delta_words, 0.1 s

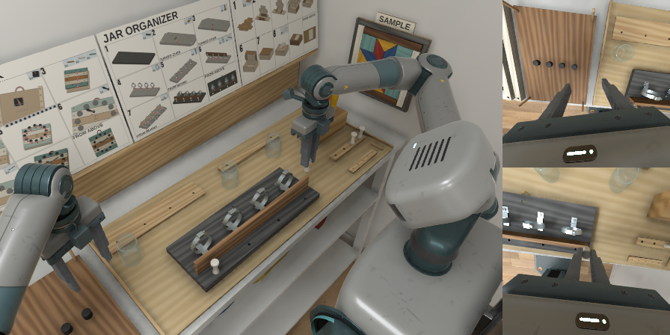R 167 733 819, 0 100 1, 71 -1 70, 19. L -346 702 434, 0 100 0, 51 0 86, 77. Base. Camera 887, 0 68 73, 100 0 0

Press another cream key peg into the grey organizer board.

R left 42 up 5 near 51 tipaway 0 close 19 L right 0 B500500500
